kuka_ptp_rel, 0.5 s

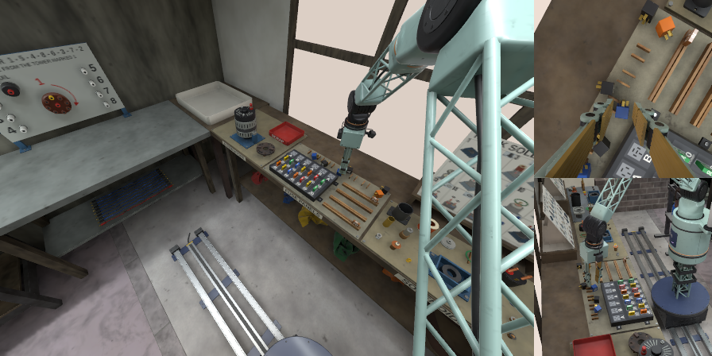R joints -34 51 85 -8 45 109, 787 473 49, 6 -8 -99, -93 -36 -2, 41. Torso joints 155. Base. Camera 35 266 711, 47 48 -74, 71 -70 0

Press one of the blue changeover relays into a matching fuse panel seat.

PTP_REL {A1 -0.31, A2 1.18, A3 0.03, A4 -1.28, A5 -0.86, A6 1.64}
GRIP(1.4)
